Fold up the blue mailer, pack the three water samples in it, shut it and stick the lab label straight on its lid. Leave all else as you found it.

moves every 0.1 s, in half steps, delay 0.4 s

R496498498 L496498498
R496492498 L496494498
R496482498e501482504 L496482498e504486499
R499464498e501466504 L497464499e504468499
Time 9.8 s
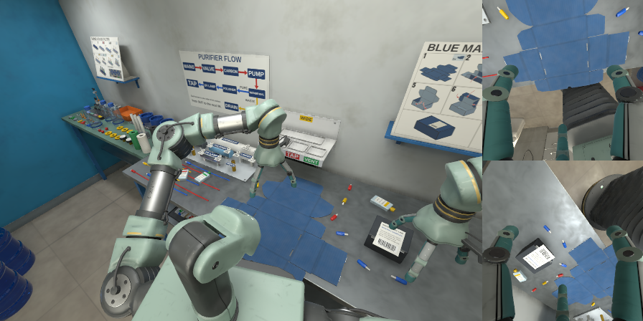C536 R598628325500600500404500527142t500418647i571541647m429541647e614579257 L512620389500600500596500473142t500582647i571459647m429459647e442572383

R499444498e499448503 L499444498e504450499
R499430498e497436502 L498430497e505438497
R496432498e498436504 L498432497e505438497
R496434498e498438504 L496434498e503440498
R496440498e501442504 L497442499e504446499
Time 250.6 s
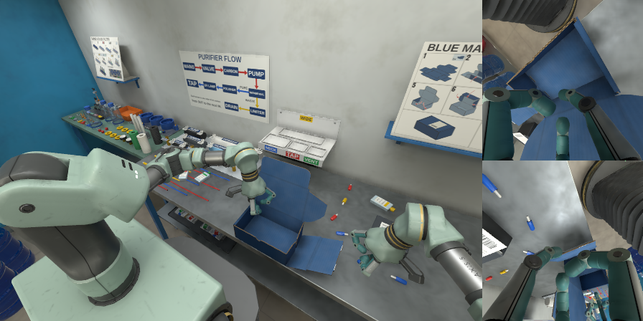C536 R575655337477595521403476502008t500489649i510506611m488507612e583600254 L503658389516597482429524566010t500501647i516490608m484491608e424610410

Rt500494499i493496499m498501505
Ri493496496m498501505
Rt500501499i493496494m498502505
Rt500503498i494496494m498502505
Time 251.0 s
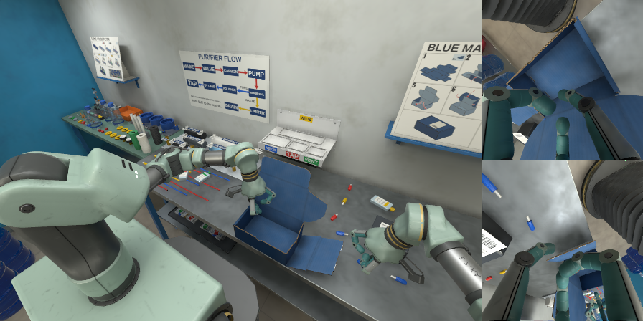C536 R575655337477595521403476502013t500476651i503502613m486508619e583600254 L503658389516597482429524566009t500500647i517491608m484491608e424610410

Ri494496494m497502505
Rt500503498i494496493m497502505
Rt500503498i494497493m497502505 L501502497
Rt500503498i494497493m497502505 L514528488
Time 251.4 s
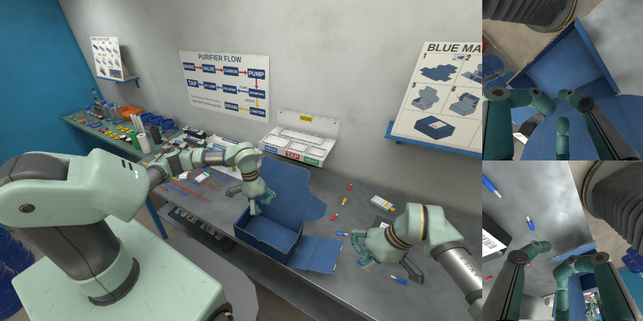C536 R575655337477595521403476502019t500470650i496498611m484509624e583600254 L503658389516597482429524566009t500500647i517491608m484491608e424610410

Rt500503498i494497493m497502504 L527558479
Rt500503498i496497494m497502504 L527586476
Rt500503498m496502504 L522600482
Rt500503498m496502504 L509608489
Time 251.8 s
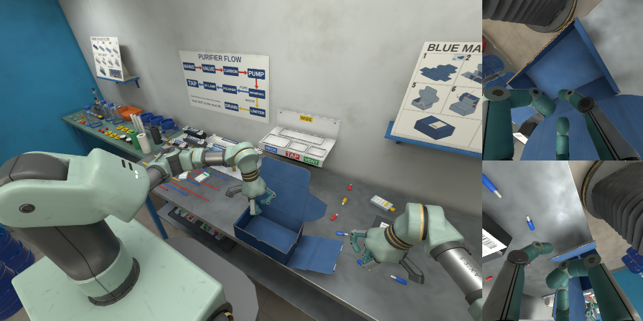C536 R575655337477595521403476502025t500474648i489493604m481511630e583600254 L503658389516597482429524566009t500500647i517491608m484491608e424610410

Rt500503497m496502504 L501608494
Rt500503497m496502504 L498590497
Rt500503497m496502504 L497568499
Rt500504497m496502503 L497552499
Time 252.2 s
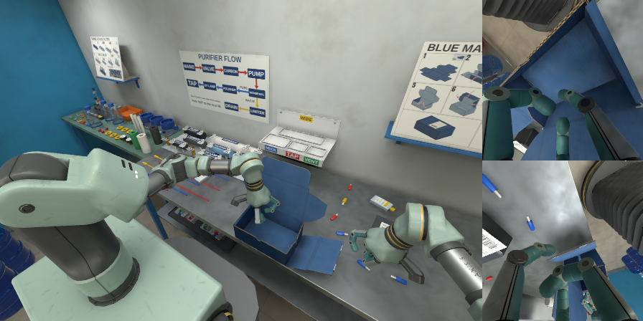C536 R575655337477595521403476502029t500478645i483490597m477514636e583600254 L507667386516597482429524566009t500500647i517491608m484491608e427617407

Rm496502503 L497542499
Rm496502503 L497528499
Rm496502503
Rm496502503 Lt500505503
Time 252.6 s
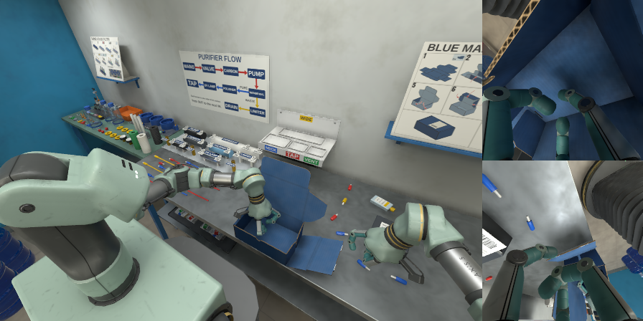C536 R575655337477595521403476502031t500483641i483489595m472517641e583600254 L508684386516597482429524566009t500500647i517491609m484491608e427626404

Lt500507504
Rm499501501 Lt500508505
Lt500509505
R499504498 L499508496t500510506
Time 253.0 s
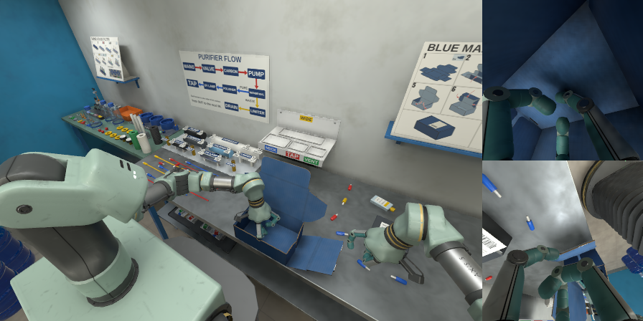C536 R574655337477595521403476502033t500485639i483489595m467519645e583600255 L507688386517597482429525566013t500494643i517491609m484491608e427628403

R508538494 Lt500512507
R516578489e497526499
R518614488 Lt500513507
R508624494501498502500 Lt500514508
R475602517502498503500 Lt500515508
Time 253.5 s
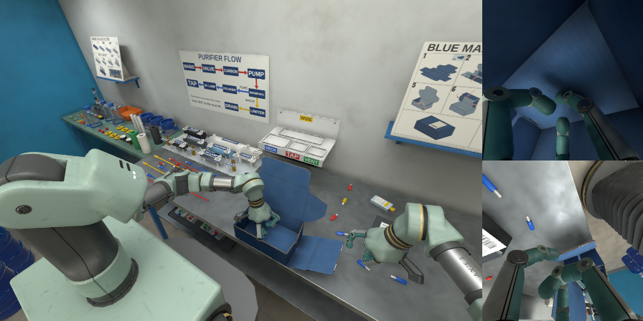C536 R574655337477595521403476502035t500486639i483489595m464521647e583600255 L507688386517597482429525566013t500494643i517491608m484491608e427628403

R439570542 Lt500515508
R409528562505500504500 Lt500516508
R395496570507500507500 Lt500516509
R398472568511500516500m499500499 Lt500517509
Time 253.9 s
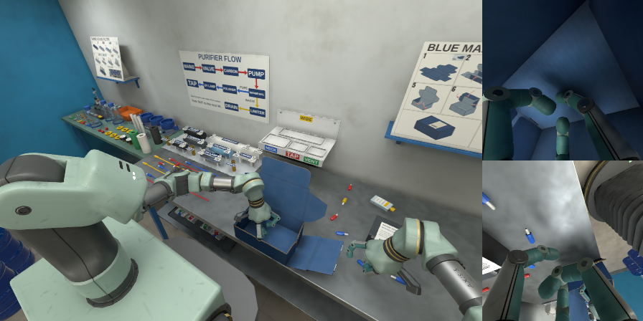C536 R577670336476595521403476502035t500486639i483489595m464521647e583605254 L508688386517597482429525566013t500495643i517491608m484491608e427628403

R407458562517500525500
R414458559524500535500 Lt500519509
R413464557528500541500 Lt500519510
R413474557532498546500m500501501 Lt500520510
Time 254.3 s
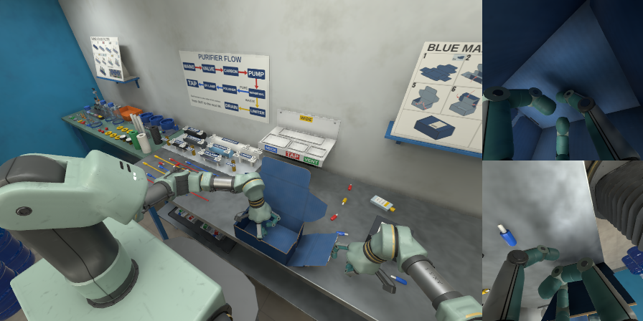C536 R566678343474594522404473501035t500486639i483489595m465521647e582611261 L508688386517597482429525566012t500496644i517491608m484491608e427628403

R413484560534498549500 L496514498t500521510
R413498560531500542500m500501502 Lt500522510
R416510558524502527500
R431514545502502496500m499503501 Lt500523510
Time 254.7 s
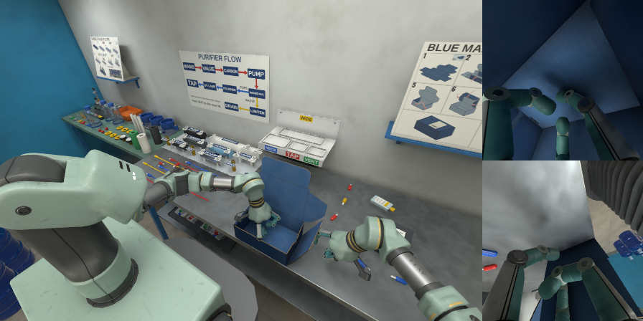C536 R554673352462588530408461498035t500486639i483489595m464520646e581615264 L508688386517597482429525566012t500496644i517491608m484491608e427628403

R446514530480500468500m493508502
R463514521463500446500m489512502 Lt500523509
R480510514455502434500m490509500
R485508510452502431500t500501499m494503499
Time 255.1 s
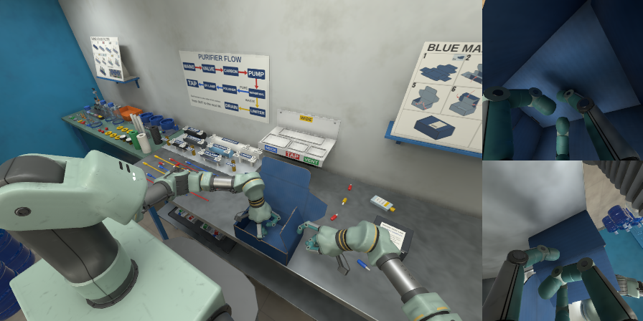C536 R539670362442568545420441489031t500486639i483489595m469517646e577625266 L508687385518597482429525566011t500498646i517491608m484491608e427628403

R488508511452502431500t500502497m501495498e478416641 Lt500524509
R491508508453502432500t500502497m505491498e465416646
R495506506457502435500t500502497m505492499
R499504506469502451500t500504496
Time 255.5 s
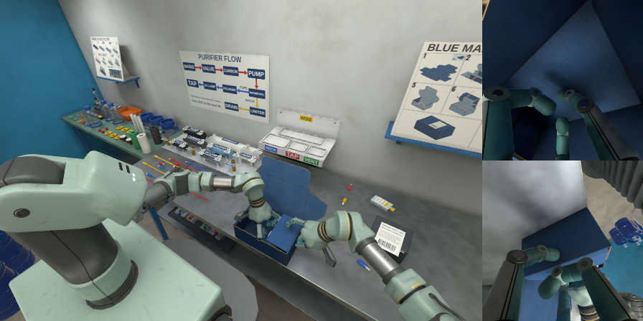C536 R533672365458584535410456496041t500485638i483489595m458528648e577620278 L508687385518597482429525566011t500498646i517491609m484491608e427628403

R501500504481502469500t500507495 Lt500525510
hold
R503498501
hold
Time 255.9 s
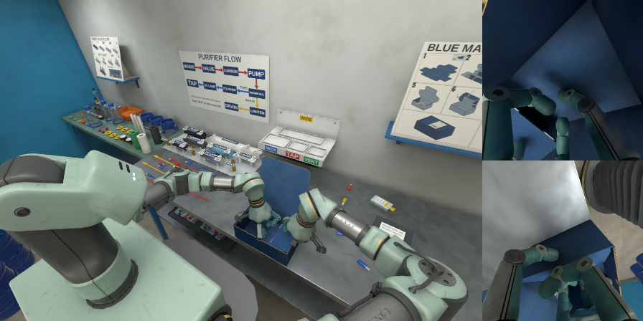C536 R532674366490599513401489503040t500484636i483489595m459525646e574608299 L508687385518597482429525566010t500498646i517491609m484491608e427628403

hold
Lt500526510
Rt500501503m508494501
Rt500502503m508495502
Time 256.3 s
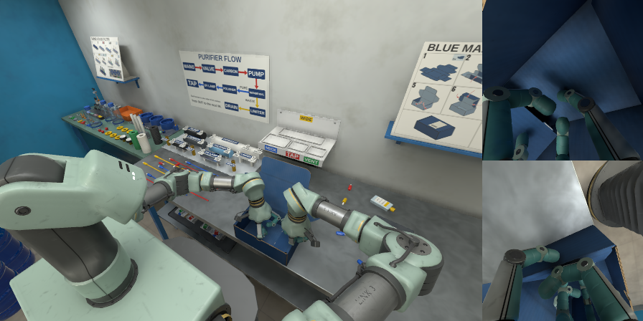C536 R533675366502600505400502504038t500486635i483489595m461523646e570604307 L508687385518597482429526566011t500498646i517491608m484491608e427628403

Rt500503502
Rt500504499
Rt500505496
Rt500504496 Lt500526510
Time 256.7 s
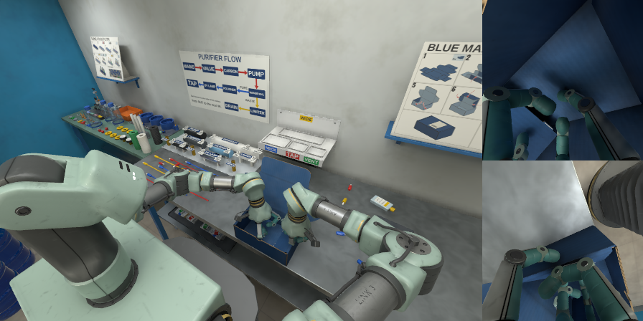C536 R533675366502600505400502504037t500486635i483489595m461523646e570604307 L508687385518597482429526566010t500499646i517491609m484491608e427628403

R500500500t500502497
Lt500527510
hold
hold
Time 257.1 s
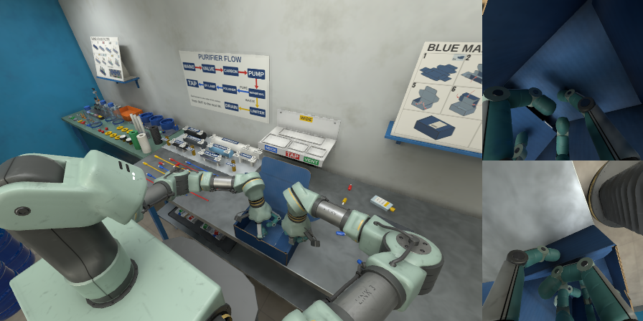C536 R533675366503600505400502504035t500487638i483489595m463522648e570603307 L508687385518597482429526566010t500499646i517491608m484491608e427628403

Rt500507501m511493499
Rt500511499m511493500
Rt500514497
Rt500515494
Rt500513492
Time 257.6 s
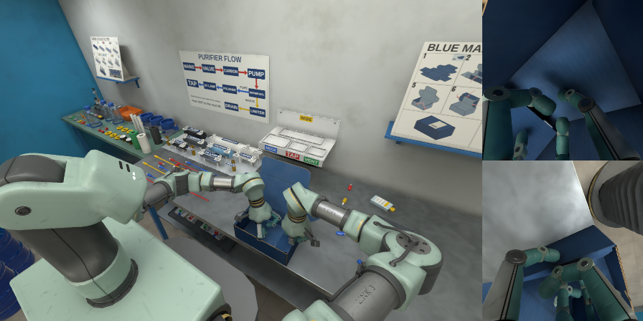C536 R533675366503600505400503504035t500486636i483489595m464522648e570603307 L508687385518597482429526566010t500499646i517491608m484491608e427628403

Rt500508494
Rt500502497
hold
hold
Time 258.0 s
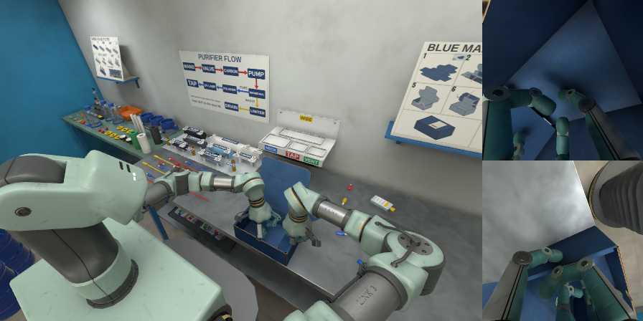C536 R534674366503600505400503505028t500491639i483489595m469520649e570603306 L508687385518597482429526566010t500500646i517491608m484491608e427628403

Lt500525509
Rt500499499
Rt500500498
Rt500499498
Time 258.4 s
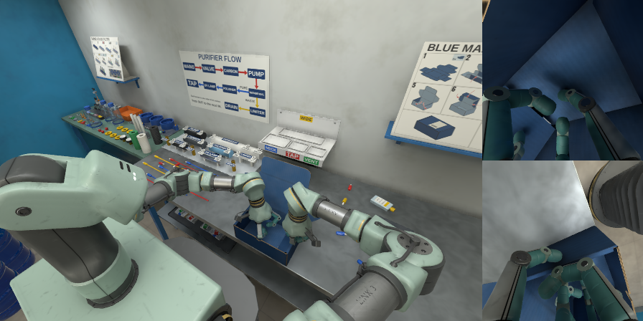C536 R533674366503600505400503504028t500490638i483489595m470519649e570603307 L508687385518597482429526566010t500500646i517491608m484491608e427628403

Rt500501497
Rt500503496 L496512501498500501500t500525510
Rt500506495 L510490493490504490500
L529468485479508473500t500524510
L552464469464506452500
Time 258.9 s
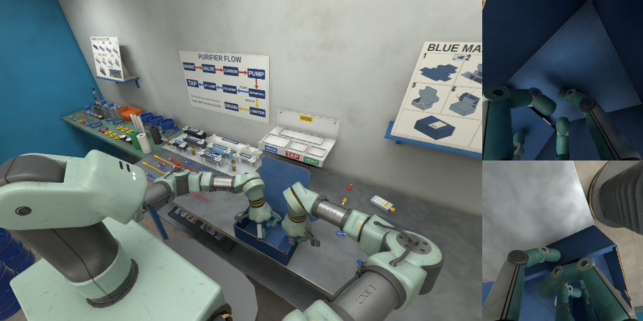C536 R533674366503600505400503504029t500487637i483489595m470517649e570603307 L508687385518597482429526566010t500499645i517491608m484491608e427628403

L568472458456502436500t500519506
Rt500504502 L566490455456500436500t500511503
Rt500506502 L553502461461498444500t500505501
Rt500507502 L543512468468496454500t500500501
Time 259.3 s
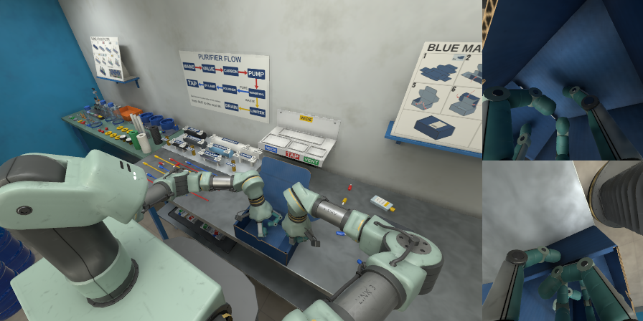C536 R533675366503600505400503504029t500488636i483489595m470517649e570603307 L511684384524594475433535566018t500512652i517491608m484491608e426629403

Rt500508499 L538516471474496462500t500497500
Rt500507496 L538518471478498469500t500496499
Rt500503496 L538514471483498475500t500497499
L541512467t500495498
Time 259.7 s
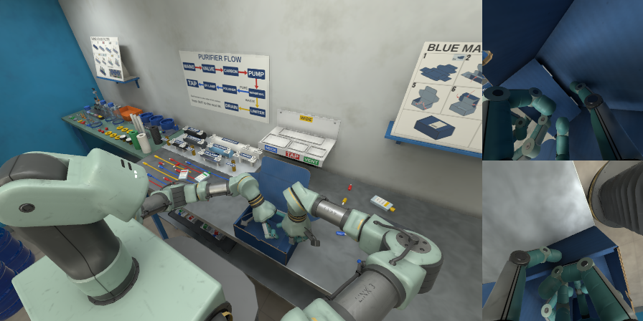C536 R533674366503600505400503504028t500490638i483489595m470518649e570603307 L521682377550574456449567555024t500522655i517491609m484491608e422641397

Rt500499498m505496499 L541508464493500490500t500494498
Rt500499498 L529504475t500493497
Rm505497499 L520502479
Rt500506496m505497499 Lt500493497
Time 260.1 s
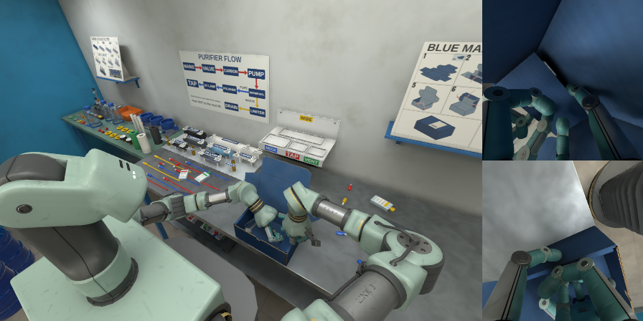C536 R533674366503600505400503505028t500489639i483489595m471518649e571603306 L527684374562560449460579546019t500514653i517491608m484491608e421649391

Rt500512494m506496499 Lt500492496
Rt500517492 Lt500491496
Lt500491496
Rt500508498 L505496489t500491496
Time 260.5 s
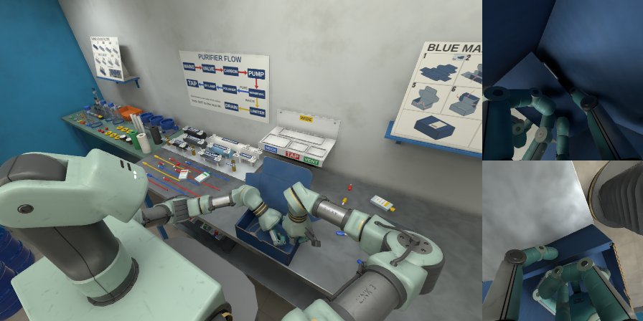C536 R533674366503600504400503505030t500483639i483489595m474515649e571603306 L530685371563558449462581545014t500507650i517491608m484491608e424651388

Rt500512495 L493494497t500490495
Rt500516492 L477494509501502502500t500489495
Rt500517491 L462492519505502507500t500489494
Rt500516491 L453488527508502512500t500489495
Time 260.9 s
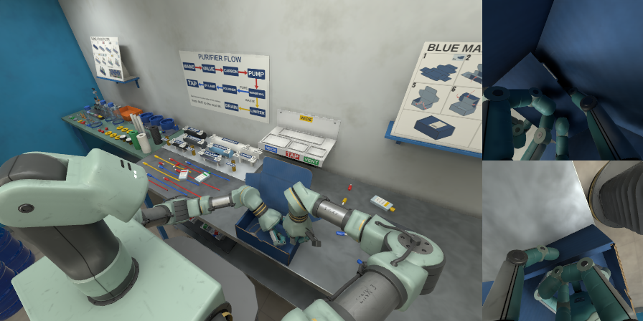C536 R534674366503600505400503505028t500485639i483489595m474517649e571603306 L530685372564558449462581545013t500505649i517491608m484490608e423652388

Rt500511493 L449486532514502520500
L447482536520502530500t500492496
L441480538533502548500t500493496
L436478541545502561500t500494496
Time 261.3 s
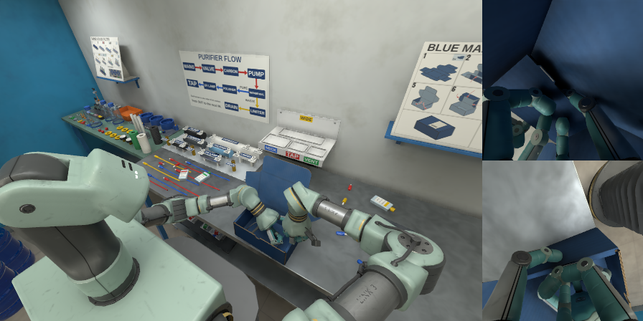C536 R533674366502600506400502504027t500492638i483489595m473523649e571603306 L527686373562560449461580546010t500500646i517491609m483491608e421652389

L430480546553498573500t500494496
L429488544554492575500t500499499
Rt500486506 L443496534541492556500t500506503
Rt500487505 L465496519t500507504
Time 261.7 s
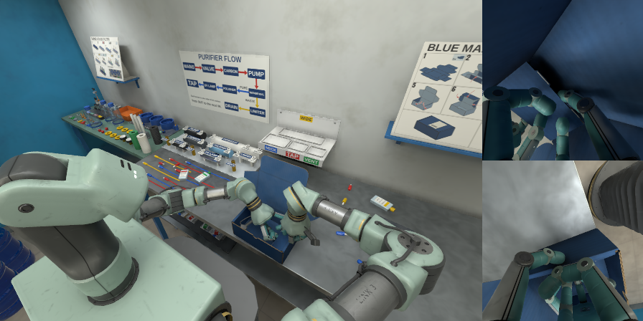C536 R532673367502600506400501503029t500495637i483489595m470528650e571603306 L519685378550575456449566555011t500498647i517491609m483491608e419645395

Rt500487504
Rt500490500
Rt500495499
Rt500503497m505496499
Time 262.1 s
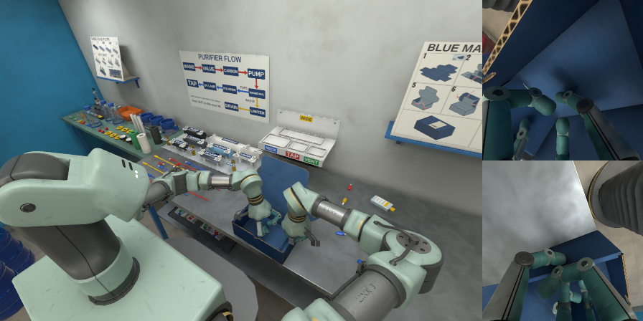C536 R533675366503600505400502504023t500493636i483489595m475518649e570603307 L508684385521596479431529566012t500496645i517491609m483491608e425628403

hold
L499500498
R498498497500502500500t500511500 L500510500
R498498497500504500500t500514498 L502522499500502500500
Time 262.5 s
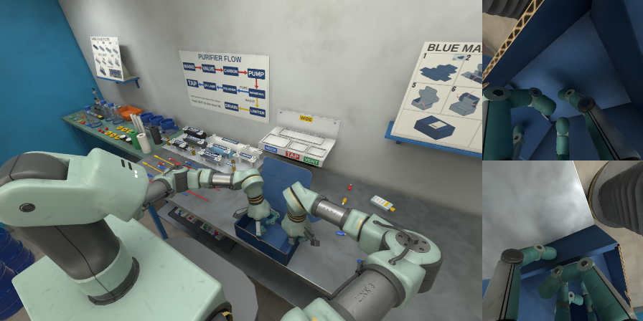C536 R533675366503600505400503504028t500480638i483489595m478513648e570603307 L507684386517597482429525566010t500500647i517491609m483491608e427626404

R497498495500506500500t500514497 L502532499500504500500
R495498496499506498500t500516493 L502534499500506500500
Rt500513492 L500526500
Rt500508494 Lt500504502
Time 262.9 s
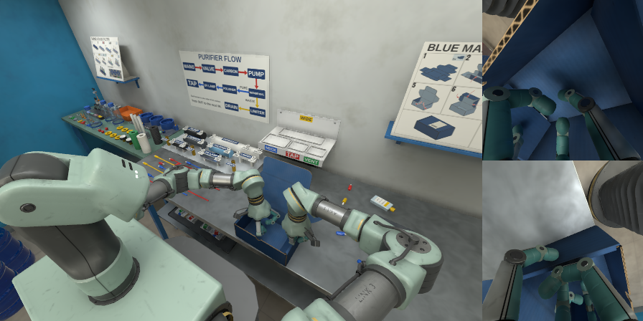C536 R533675366503600505400503505024t500486638i483489595m479514649e570603307 L507685386517597482429525566010t500500647i517491608m483491608e427626404

Lt500507504
Rt500491501
Rt500490501 Lt500509506
R497498499t500490500 Lt500511507
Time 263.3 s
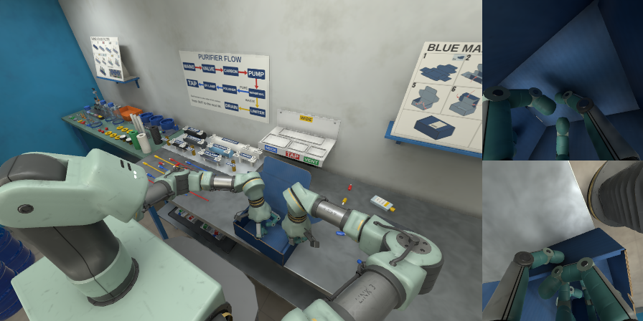C536 R533675366504600504400503508020t500494638i483489595m479516649e570603306 L508688387517597481431525568014t500493642i517491609m483491608e427628403

Rt500494499 Lt500512508
Rt500501500m505496498 Lt500513508
Rt500504501m510492497 Lt500515509
Lt500516510
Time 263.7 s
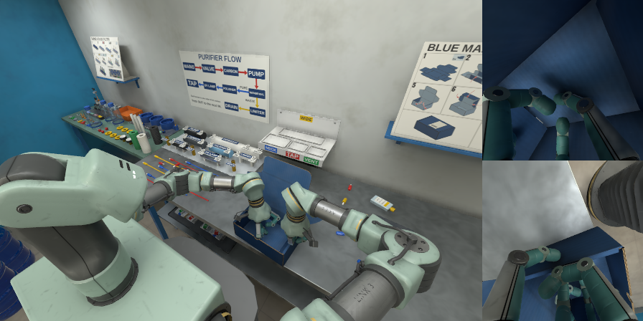C536 R532675366504600504400503507024t500486638i483489595m479514649e570603307 L507689387517597481431525568015t500492641i517491609m483491608e427628403

Lt500518510
Rt500504499 L499512496t500519511
Rt500506496 Lt500520511
Lt500522511
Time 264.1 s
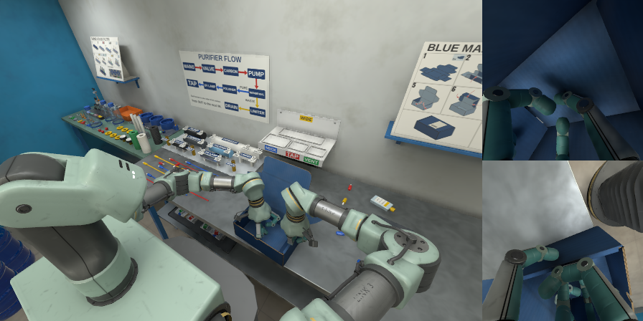C536 R532675366504600504400503507023t500485638i483489595m480513648e570603307 L508689387517597481431526568015t500492641i517491609m483491608e427628403

Rt500504496 Lt500522511
Lt500523511
Rt500502497 Lt500524511
Lt500526512
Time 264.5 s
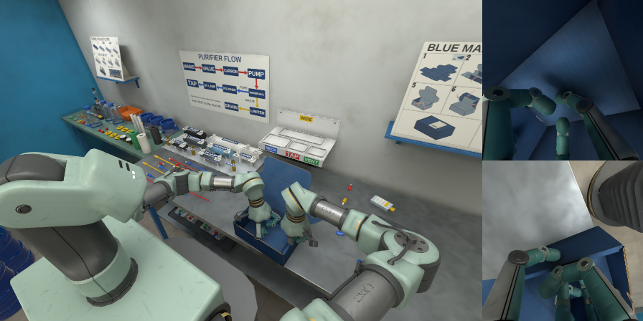C536 R532675366504600504400503507021t500487638i483489595m481512649e570603307 L508688386518597481431526568014t500494643i517491609m483491608e427628403

Lt500527512
Lt500528512
Lt500528512
Lt500529512
Rt500500503m505496498 Lt500530512
Rt500500502m513492495 Lt500530512
Rt500501501 Lt500531512
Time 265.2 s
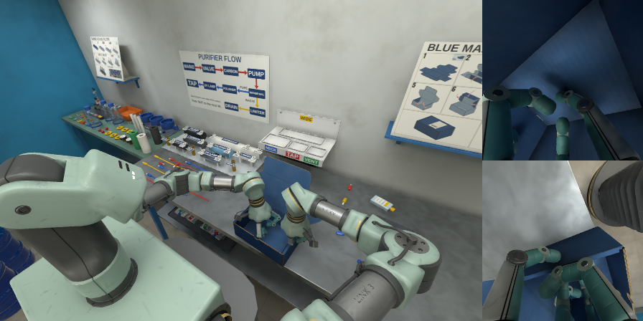C536 R532675366504600504400503507020t500488636i483489595m481512649e570604307 L508688386518597481432526568012t500496644i517491609m483491608e428628403

Rt500502499
Rt500504496 Lt500531511
Rt500503497m511492495
Rt500502497 Lt500532511
hold
hold
Lt500532511
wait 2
L505496494492508491500
L520476484480516478500
L539474468463516457500
L555486457451510439500t500525507
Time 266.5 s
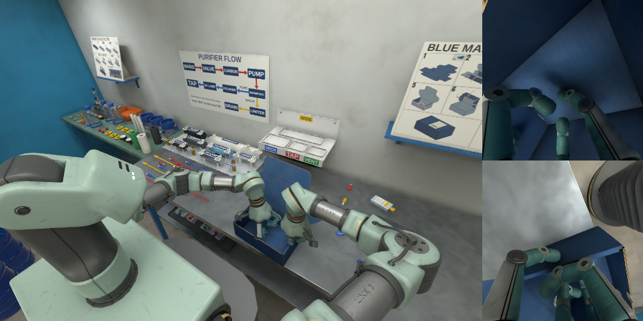C536 R532675366503600504400503507020t500487636i483489595m483511649e570604307 L508687386518596481432526568011t500498645i517491609m483491608e428628403

R501498497500500500500 L568502443443502428500t500519504
Rt500503501 L573516437443498428500t500511503
Rt500505500 L563518444455496446500t500508502
Rt500507498 L550516456472496466500t500504502
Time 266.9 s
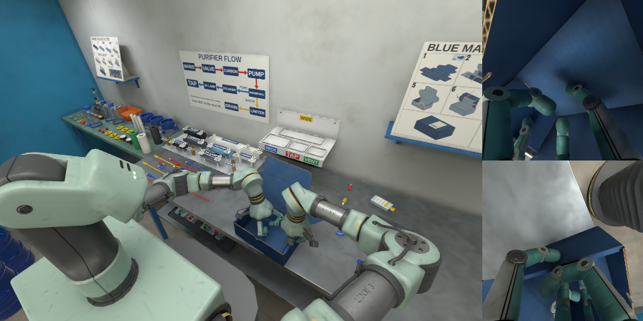C536 R532675366504600504400503508020t500487637i483489595m483511649e570604307 L512683383528590468441543568021t500517653i517491609m483491608e426629403

Rt500509495 L538514464485498481500t500505502
L532510468t500503501
L528508471495498493500t500503501
L528506471497500495500t500502501
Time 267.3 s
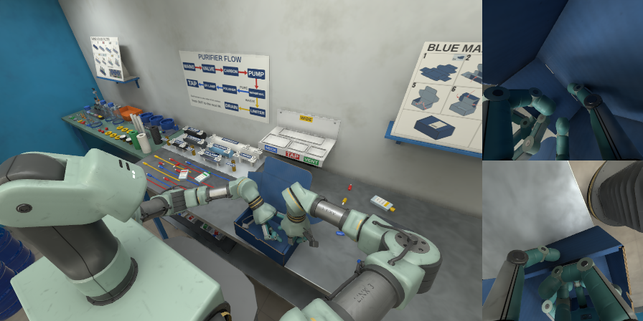C536 R532675366504600504400503508020t500487638i483489595m483510649e570604307 L523683374555564446461576552021t500518653i517491609m483491608e421645395

Rt500500501 Lt500499500
Rt500502498 L519506478t500498499
Rt500503497 Lt500496498
Rm508495496 Lt500495498
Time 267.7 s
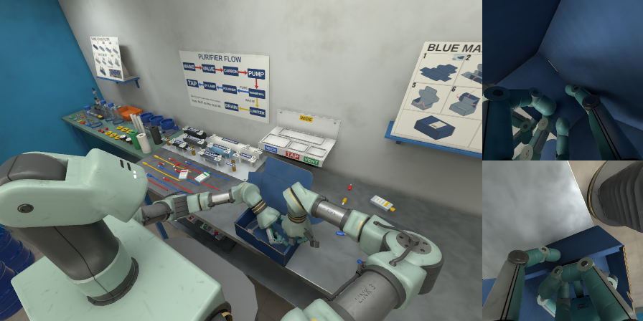C536 R533675366504600504400503508019t500487638i483489595m484510649e570603306 L528684371559559444465580548019t500514653i517491609m483491608e423649391

Rt500506496m508495496 L503502491t500494497
Rt500508495m509494496 Lt500492496
Lt500490495
L506498488
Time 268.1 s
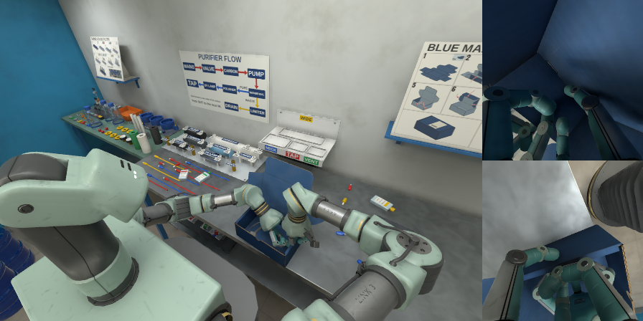C536 R533675365504600504400503508017t500485638i483489595m488507647e570603306 L530684369559558444466581548017t500512652i517491609m483491608e426650389

L510496486t500489495
L511492485t500487494
L513490484t500486493
Lt500485492
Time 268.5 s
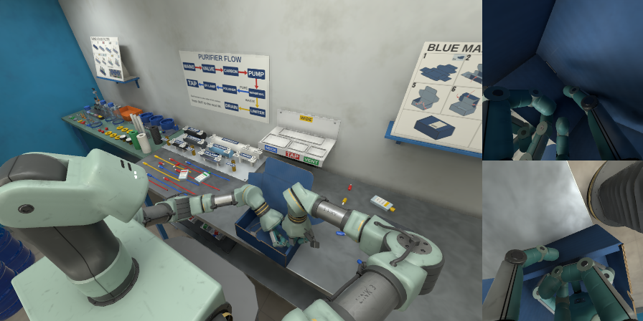C536 R533675365504600504400503508017t500485638i483489595m489506647e570603306 L530684369559559444465580548016t500510651i517491609m483491608e426650389

Lt500484491
Lt500483490
Lt500482489
Lt500481488
